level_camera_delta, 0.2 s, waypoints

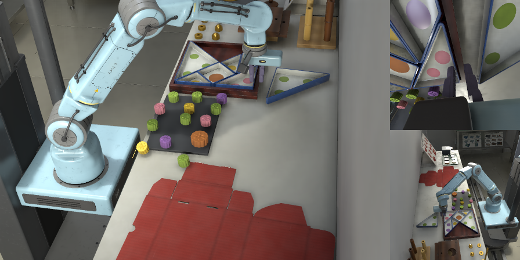R 123 899 1311, -1 100 0, 98 1 -21, 16. Camera 942, -4 64 77, 100 6 0

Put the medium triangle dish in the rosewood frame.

R503479499500502500497
